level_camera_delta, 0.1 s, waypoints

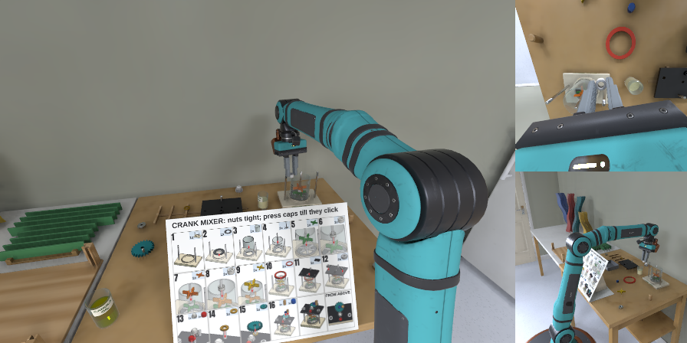R 124 412 771, 7 98 -20, -94 0 -34, 19. Base. Camera 1393, 0 47 88, 100 1 0

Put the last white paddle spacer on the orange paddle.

R547490568500497500492 B500500500
